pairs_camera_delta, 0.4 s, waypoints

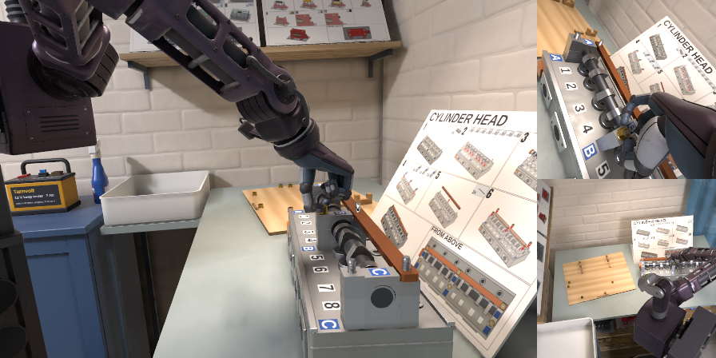R 85 50 536, 5 98 20, 87 -15 48, 7, tips 7 26 89, 23 52 91, 5 38 58, -8 35 52, -18 33 48. Base. Camera 294, -5 -98 -21

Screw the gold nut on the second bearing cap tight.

position x=+0 y=+0 z=+0 rotation rx=+0.5 ry=+0.1 rz=-0.2 grip=-7 thumb thumb_x=+5 thumb_y=+9 thumb_z=-1 index index_x=-4 index_y=-10 index_z=-3 middle middle_x=+0 middle_y=+0 middle_z=-1 ring ring_x=+0 ring_y=+0 ring_z=-1 little little_x=+0 little_y=+0 little_z=+0 | base forward=+0 left=+0 turn_left=+0.0
